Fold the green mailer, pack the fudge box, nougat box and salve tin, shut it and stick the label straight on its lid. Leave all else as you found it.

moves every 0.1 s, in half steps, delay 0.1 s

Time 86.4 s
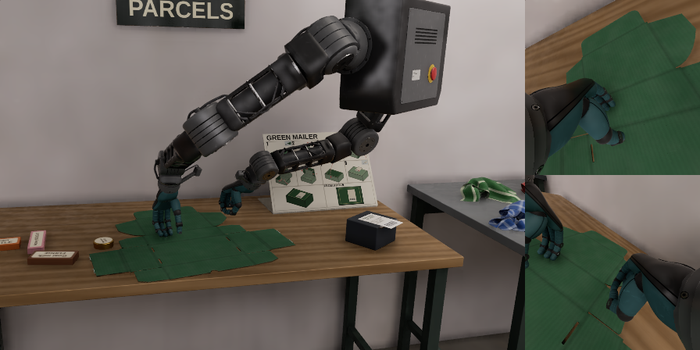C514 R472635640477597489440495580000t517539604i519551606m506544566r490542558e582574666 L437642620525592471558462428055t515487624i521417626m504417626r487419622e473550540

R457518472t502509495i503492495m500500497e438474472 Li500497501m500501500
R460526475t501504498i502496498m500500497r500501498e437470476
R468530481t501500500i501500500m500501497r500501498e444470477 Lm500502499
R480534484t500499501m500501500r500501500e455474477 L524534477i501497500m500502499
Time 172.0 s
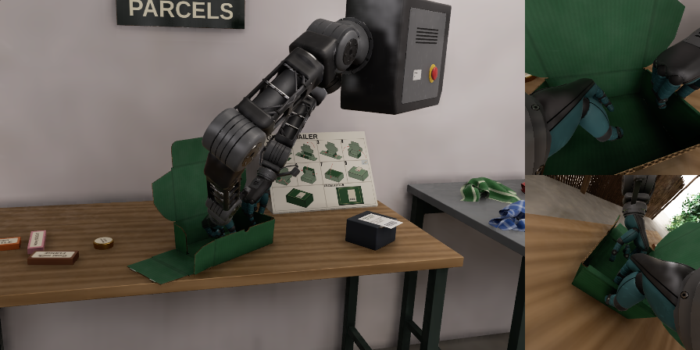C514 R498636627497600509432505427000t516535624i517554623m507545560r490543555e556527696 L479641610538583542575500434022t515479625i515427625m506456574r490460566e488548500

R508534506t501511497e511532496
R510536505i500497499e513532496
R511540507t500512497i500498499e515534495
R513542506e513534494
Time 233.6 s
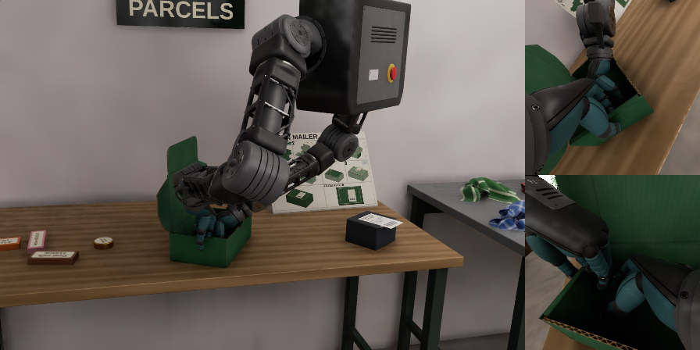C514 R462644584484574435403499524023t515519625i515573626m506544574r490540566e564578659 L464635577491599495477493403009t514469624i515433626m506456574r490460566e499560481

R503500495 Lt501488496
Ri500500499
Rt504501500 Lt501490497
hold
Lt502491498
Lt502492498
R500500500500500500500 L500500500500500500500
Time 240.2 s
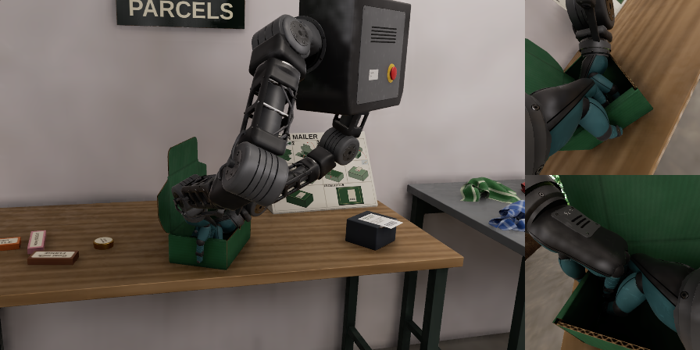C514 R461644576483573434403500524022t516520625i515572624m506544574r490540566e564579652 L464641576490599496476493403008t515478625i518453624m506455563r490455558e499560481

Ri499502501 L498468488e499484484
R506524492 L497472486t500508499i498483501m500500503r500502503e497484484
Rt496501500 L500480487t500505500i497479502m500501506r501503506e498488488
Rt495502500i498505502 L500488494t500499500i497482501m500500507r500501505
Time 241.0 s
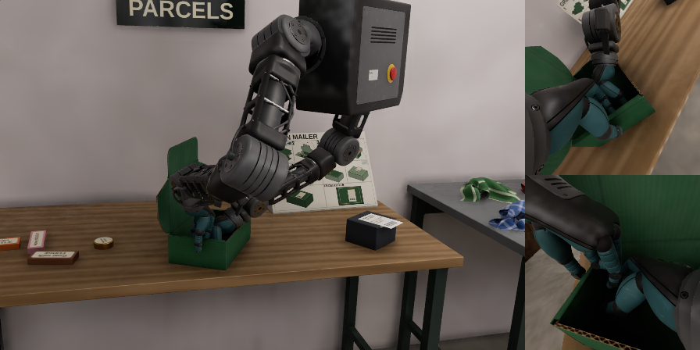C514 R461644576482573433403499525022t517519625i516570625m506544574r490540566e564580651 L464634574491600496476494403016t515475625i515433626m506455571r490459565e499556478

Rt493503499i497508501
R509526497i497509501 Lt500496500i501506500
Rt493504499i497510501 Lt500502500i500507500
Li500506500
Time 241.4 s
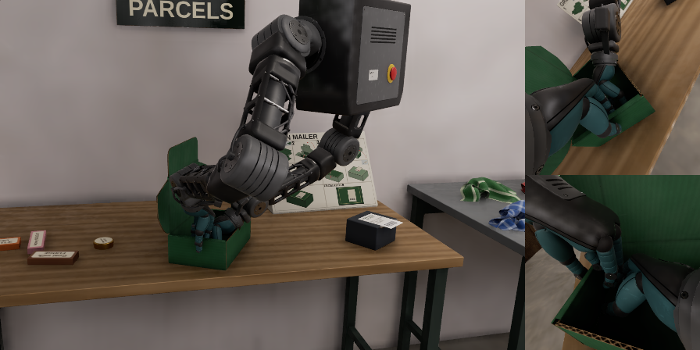C514 R461644575482572433403499525022t517519624i515570625m506544574r490540566e564580651 L464634574491600496476494403007t515471625i516441626m506457574r490460566e499556478

Rt493504499i498511501 Li501507500
Rt493504499 Lt501492499i501507498
Ri498510501 Lt502478494i503518492m500500497r500500498
Rt492503499 Lt500497499i500502499m499500500r501500500
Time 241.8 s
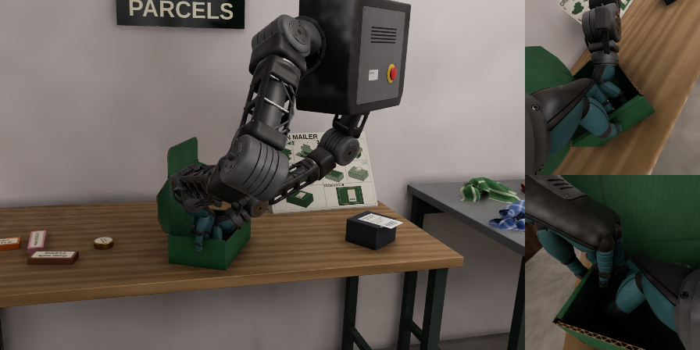C514 R461644575483572433403499524022t516521624i515572625m506544574r490540566e563580651 L464634574491600496476494403003t515471625i517449625m506457574r490460566e499556478

Ri497509501 Lt501484495i502514494m500500499r500500499
Lt503471488i505527485m500500497r500500497
Lt505462482i508534478
Lm500500497
Lt505462482i508534478m500500497r500500497
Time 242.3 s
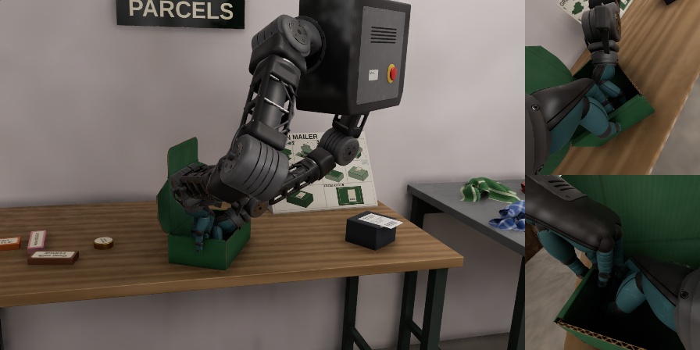C514 R461644575483572433403499524023t515521624i515574626m506544574r490540566e563579651 L464634574491600496476494403000t515469624i517451624m506456571r490460562e499556478

Rt492503500 Lm500500497
Lm500500497r500499497
Ri498507501 Lm500500497r500499497
Rt492502499
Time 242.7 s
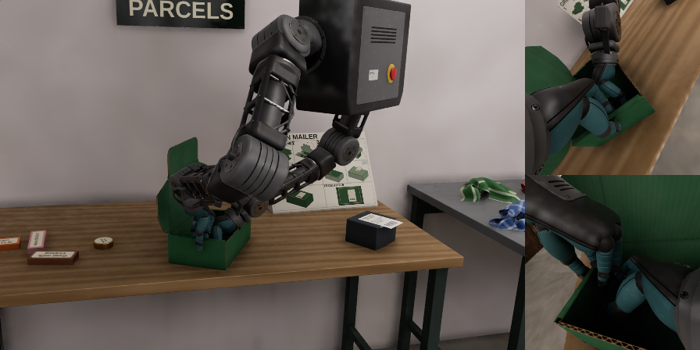C514 R461644575483572433403499524022t515521624i515574626m506544574r490540566e563579651 L464634574491600496476494403000t515469624i517452624m506456567r490460559e499556478

Ri498506500 Lm500500497r500499498
hold
hold
Lm500499499r500499499
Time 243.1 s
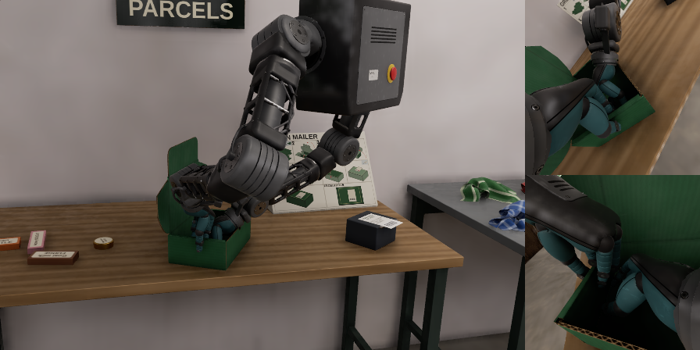C514 R461644575483572433403499524022t515521624i515574626m506544574r490540566e563579651 L464634574491600496476494403000t515469624i517452625m506456564r490458557e499556478

Ri497505500
Rt491501499
hold
Ri498504500 L501498497
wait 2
R506522498t492501500i498504501 L503500495
R505518496504500499500i498503501 L501500491500498500500t504469487i506528484
L501502491t503476491i504522489
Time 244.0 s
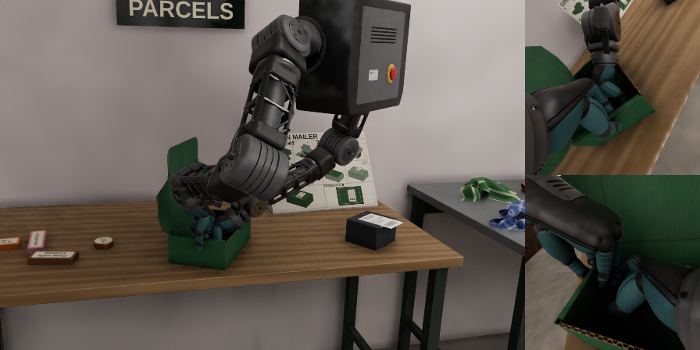C514 R461644575483572433403500524023t515521624i515574625m506544574r490540566e563579651 L464634574491600497476495403001t515469624i517451625m506455563r490457556e499556477

L501506489t502481494i503518492
R506520498501500497500 L501512491t502484495i503516493
Ri499502500 L502518493t502487496i502514494
L504524492t502489497i502513495
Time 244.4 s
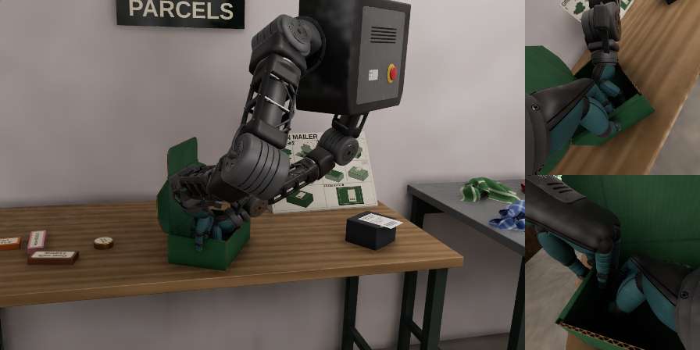C514 R461644574483572433403500524023t514521624i514574626m506544574r490540566e563579651 L463634573491600497477495403001t515468624i517450625m506455563r490457556e499556477

Ri499502500 L503530491t502490497i502511495
L501530491t502491498i502511496
Ri499501500 L501528491i500510496m500500501
Ri500501500 L503530489t500490498
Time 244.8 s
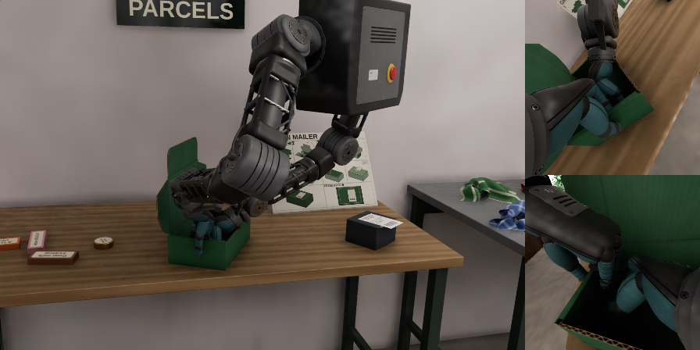C514 R461644574484572433403500524023t514521624i514574626m506544574r490540566e563579651 L463637573491600497477495403002t515470624i517450625m506455560r490457556e499556478

Rt494500499 L503532489t500490498i501508497
Ri500500501 L502534487
Ri499500500 L502536487
Ri499500500 L503534484
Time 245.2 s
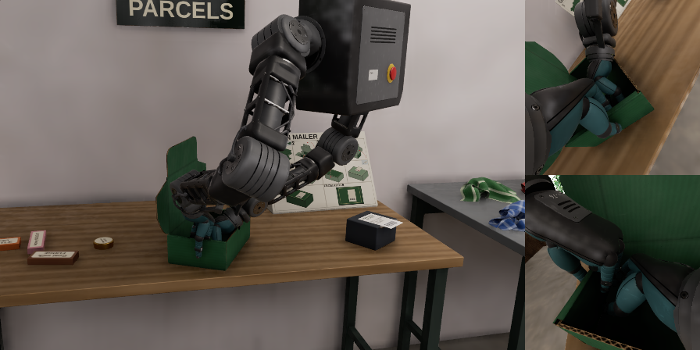C514 R461644574483572433403500524023t515520624i515574626m506544574r490540566e563579651 L463638574490599497477495403003t515472625i517452625m506455557r490457556e499557478

Lt501489497i501506498
Rt494501500
L503532484
hold
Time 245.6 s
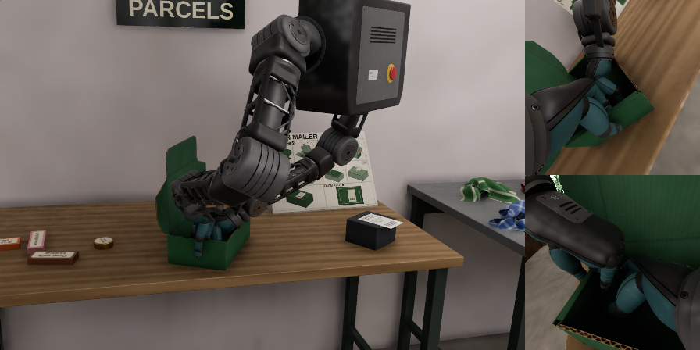C514 R460644574484573433403500524023t515520624i515574625m506544574r490540566e563579651 L463638574489599497477494403003t515472625i517452625m506456557r490457556e500557478

Ri499500500 L503536484
Ri499499500 L503540484
hold
hold
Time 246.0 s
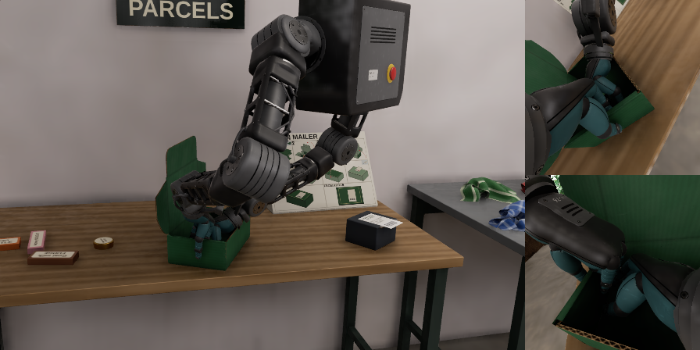C514 R460644574484573433403500524023t515520624i515574625m506544574r490540566e562579651 L463639574489599497477494403003t515473625i517453624m507456555r490457556e500558479

hold
R513512519508500499500 L504528482t501479494i502513494m500499509r500500501
R515506539514500497500 L503520482t503466487i505525485m500499510
R516502556516502497500t494501500e509492541 L503512484t505460482i507532478m500499509
R515496558516502497500e508488544 L504506488i506534477m500499507
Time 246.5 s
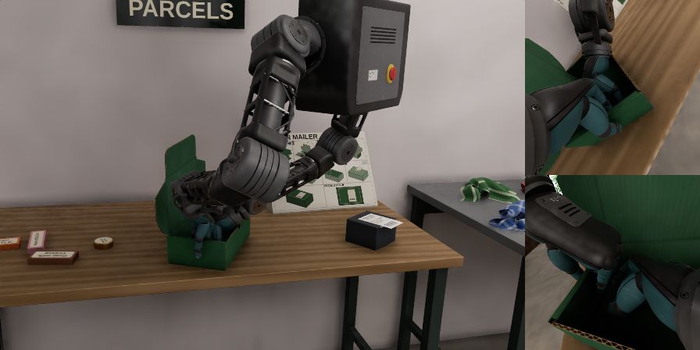C514 R461643577485576437403500523022t515521624i515573625m506544574r490540566e563579654 L463638573489599496477493403001t516470624i519452625m507456556r490457556e499558478

R513482557514502497500t494500500e509486547 L503496489t505460481i507535477r500500499
R511462551511500496500e511484551 L503488489t503469488i505527485m500501501
R508440542t500499500i501500500e511482553 L501482497t501488497i502509496r500500499
R506428538t505499500e511480553 L499482504t500500499i500498500m500500499r500500501
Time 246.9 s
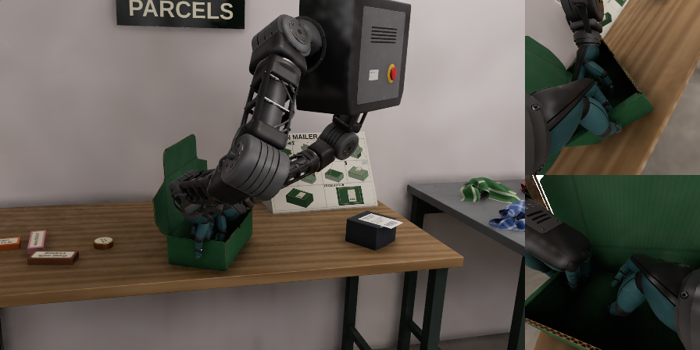C514 R464639589486582444403500525021t509522624i514573625m506544574r490540566e565576664 L464637571491599496477494403002t515471625i517453624m507454562r490457556e499556477

R507422534e509478552 L499484503t500502499i499496500r500500501
R508422531e508476550 L500480500t500498499i499500500
R506422532e508476548 L500458500504502499500t500499500i499498501
R506428532t501500500e506476542 L500434500508502497500t500504500i499487501m500500502r500501502e497472478
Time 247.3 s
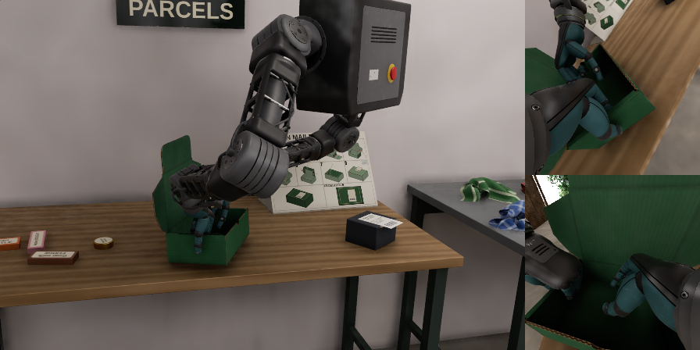C514 R466623596486582445403500524022t514521624i515573625m506544574r490540566e567572674 L464633572491600496477494403008t515475624i517450624m507454561r490457557e498554476

R504454520e503484528 L499420498508502497500t500518500i499472500m500501505r500501505
Re501494510 L499424498508500497500i499475500m500502506r500502506
L500452500t500507500i499483500m500502508r500502506
L500482500t500498500m500500506r500501504
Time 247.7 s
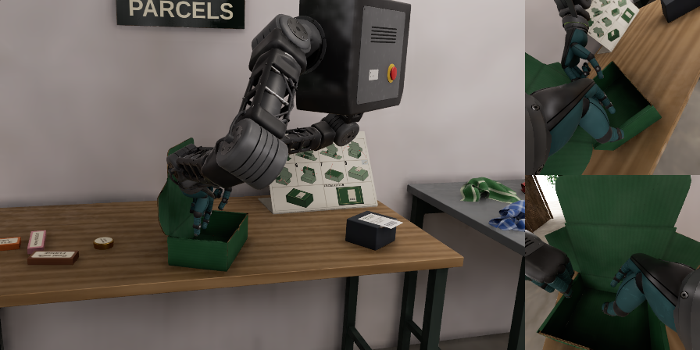C514 R467613601486583445403500524022t515521625i515573625m506544574r490540566e568569680 L463618572492600501476499403030t515486625i516428626m507455565r490459561e497548471

Lm500500506r500500503
hold
Lm500501503r500500501
hold
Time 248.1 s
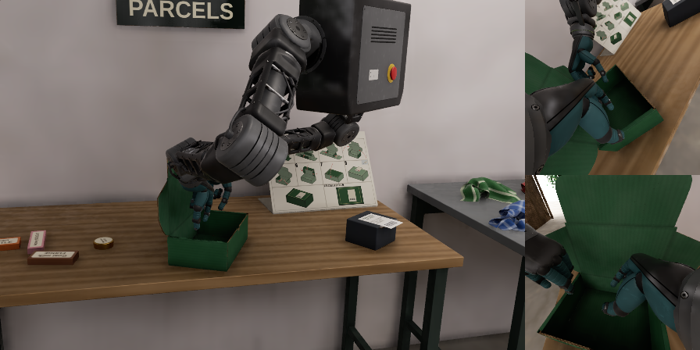C514 R467614601487582445403500524022t515521625i515573625m506544574r490540566e568569680 L463616572492600502476500403030t515485625i515422626m507456573r490459565e497547470

R500500500 L498502501
hold
L498502501
hold
hold
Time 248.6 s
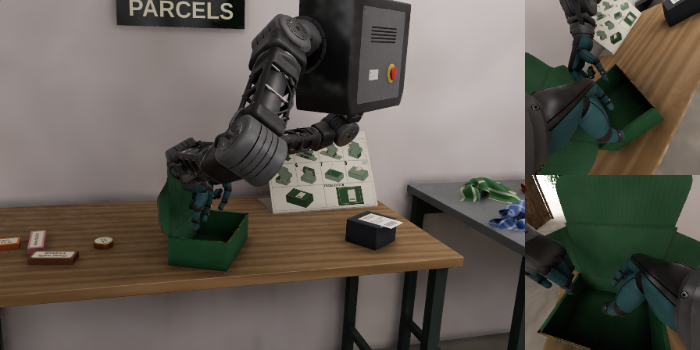C514 R467613601487582445403500524022t515521625i515573625m506544574r490540566e568569680 L463616572493600502476500403030t515484625i515422626m507457574r490460566e497547470

hold
L497510484491496499500t500502500i500497500
L492518469482494496500
L489520461477492493500
L490522463479492494500
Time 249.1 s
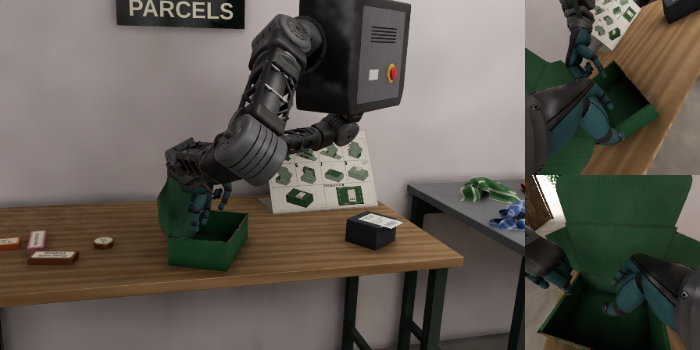C514 R467613601487582445403500524022t515521625i515573625m506544574r490540566e568569680 L463618568494600496478495403032t515486625i515420626m507457574r490460566e496546470

L494526477486494496500
L499530492
L500528500
L500522500
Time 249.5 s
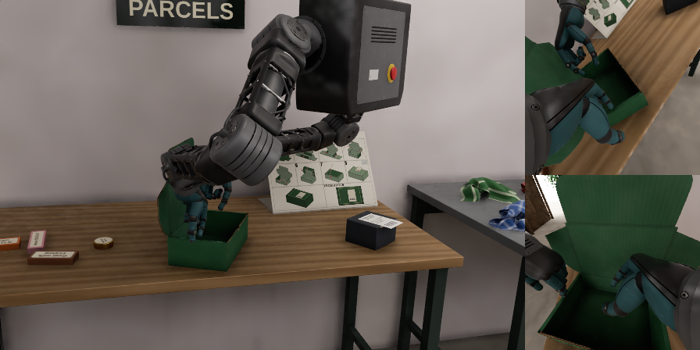C514 R467614600487582445403500524022t515521625i515573625m506544574r490540566e568569680 L461623563497599485482485403033t515486625i515420626m507457574r490460566e495547471

L499520498
L501524496
L501520497
L499518498
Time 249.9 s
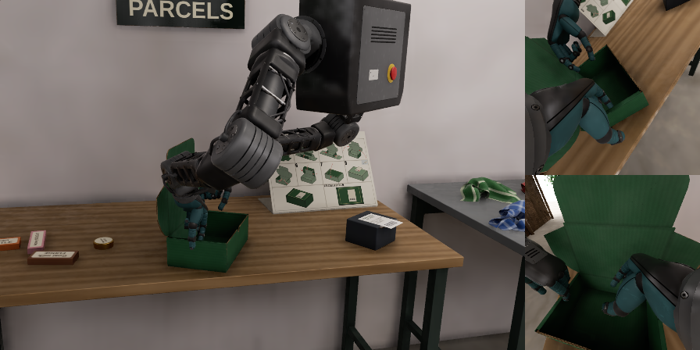C514 R467614601487582445403500524022t515521625i515573625m506544574r490540566e568569680 L461627563497599485482485403033t515486625i515419626m507457574r490460566e495549472

Li500501500
L500504500
Li499502500
hold
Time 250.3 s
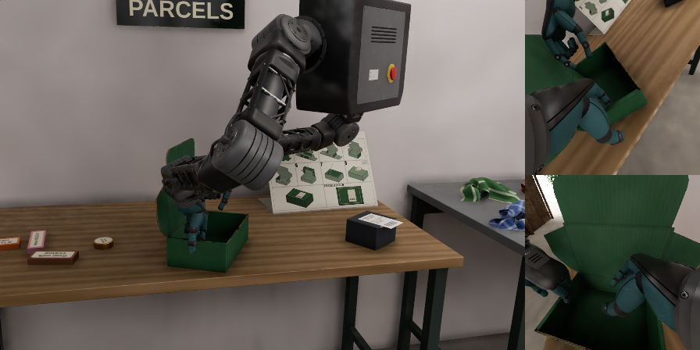C514 R467614601487582445403500524022t515521625i515573625m506544574r490540566e568569680 L461630563497599485482485403034t515486625i515419626m507457574r490460566e495549473

hold
hold
L501486504
L502470506
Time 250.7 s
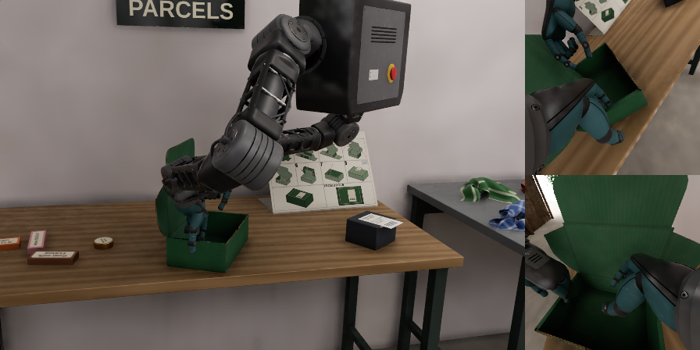C514 R467614601487582445403500524022t515521625i515573625m506544574r490540566e568569680 L461630563497599485482485403033t515486625i514420626m507457574r490460566e495549473

L501456502i501500500
L503448495e499478485
L503444491e503474482
L503446491i500499500
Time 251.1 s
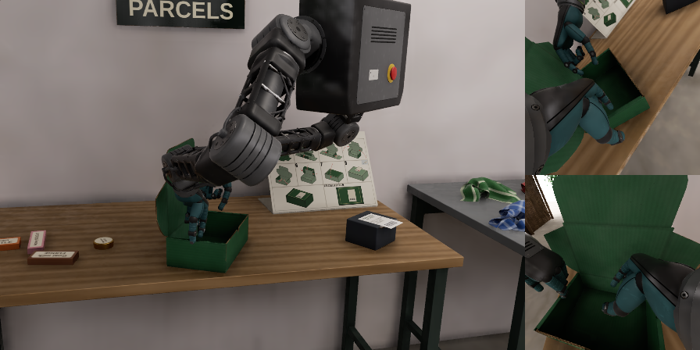C514 R467614601487582445403500524022t515521625i515573625m506544574r490540566e568569680 L462622563497599485482485403033t515486625i515420626m507457574r490460566e495546471

L502466493
hold
hold
hold
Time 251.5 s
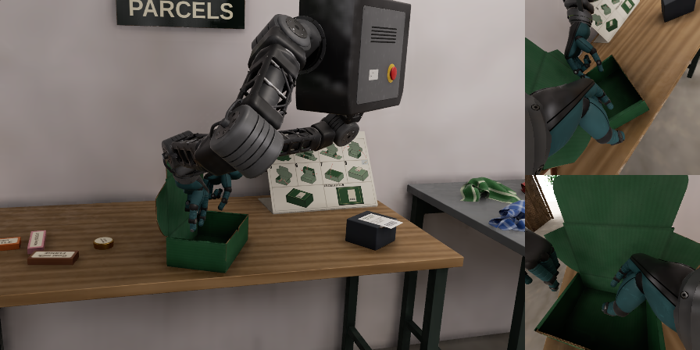C514 R467614600487582445403500524022t515521625i515573625m506544574r490540566e568569680 L462614561497599485482485403033t515486625i515420626m507457574r490460566e495542468

R513492540504492501500t500494500i500506500 L488500458503498501500t500506500i500494500
R526484580507484502500t500482500i500517500 L474502416504496505500t500512500i500489500e559458468
R532482603509482501500t500472500i500528500 L458504400505494509500e588482479
R533482601509482501500t500473498i500526498e528424585 L443504411505494509500e590520504
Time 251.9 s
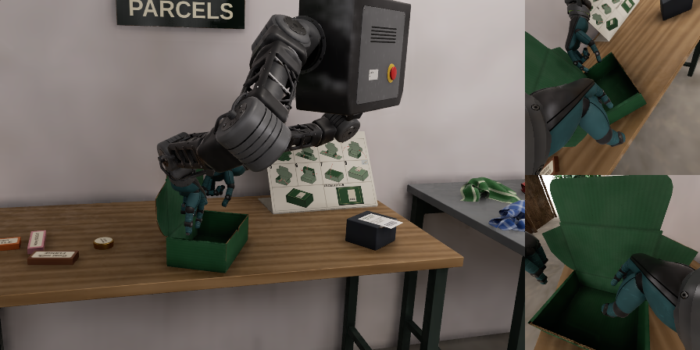C514 R469612608489584447402499519031t515515625i515579626m506544574r490540566e570564687 L460614553496599487483486402041t515491625i515414626m507457574r490460566e500538465

R531480601509480501500 L424502428505494509500e547530514
R531478601509480501500 L408502451503492509500
R531480599509480501500 L396500478503492509500
R532480597509480501500 L392500500503494509500
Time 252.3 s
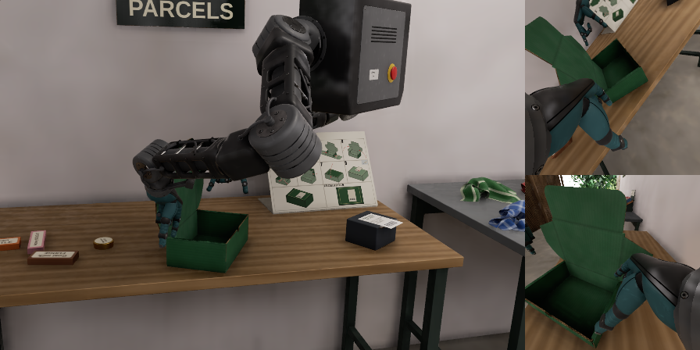C514 R476609629495587451400497505069t515489623i515602625m506544574r490540566e576548704 L445615538490599490489489401051t515498625i515409626m507457574r490460566e511542466

R533482599511482501500i500503499 L392500517503496509500
R531482593509482501500 L393500527503494508500
R520488559 L394498531504494507500
R506494523502496499500 L397498532504494507500
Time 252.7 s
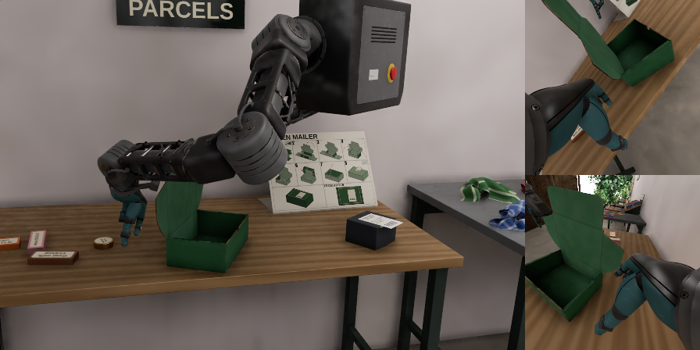C514 R483605649499590457400496492070t515488623i515604624m506544574r490540566e583532713 L422615540485599492493491401051t515499625i515409626m507457574r490460566e495546470

L397498534503496508500
L399500540503494508500
L403500549505494509500
L406500552505494509500
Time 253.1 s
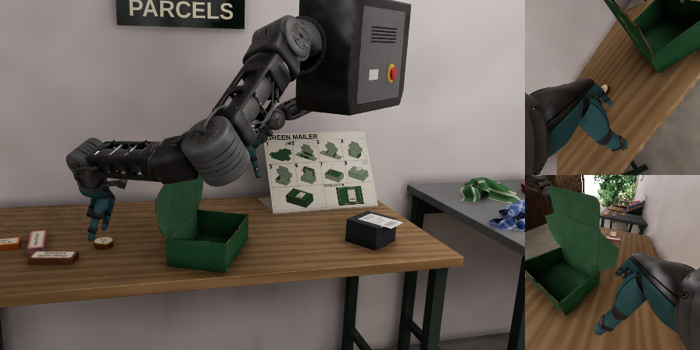C514 R484604652500591458401496490071t515488623i515605624m506544574r490540566e584530714 L401615548481598494497494400051t515499625i515409626m507457574r490460566e479549479

L409500556504496507500
L411500561504496507500
L415500566505494509500
L418500569503494509500
